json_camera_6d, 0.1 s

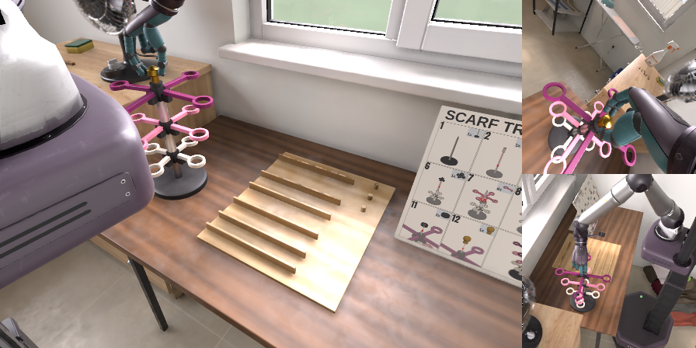R -246 -235 709, 3 79 62, -96 -16 25, 31, tips 15 23 124, 24 69 126, 6 70 126, -10 41 66, -21 39 60. Base. Camera 563, -3 -79 -61
{"arm": {"position": [-0.246, -0.235, 0.709], "rotation": [-0.294, 0.597, -0.746, -0.955, -0.156, 0.252], "gripper": 0.031, "thumb": [0.015, 0.023, 0.124], "index": [0.024, 0.069, 0.126], "middle": [0.006, 0.070, 0.126], "ring": [-0.010, 0.041, 0.066], "little": [-0.021, 0.039, 0.060]}, "base": [0.000, 0.000, 0.000]}

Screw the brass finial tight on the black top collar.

{"arm": {"position": [-0.243, -0.234, 0.708], "rotation": [0.240, 0.591, -0.770, -0.970, 0.168, -0.174], "gripper": 0.031, "thumb": [0.015, 0.024, 0.124], "index": [0.024, 0.069, 0.125], "middle": [0.006, 0.070, 0.126], "ring": [-0.010, 0.041, 0.066], "little": [-0.021, 0.039, 0.060]}, "base": [0.000, 0.000, 0.000]}
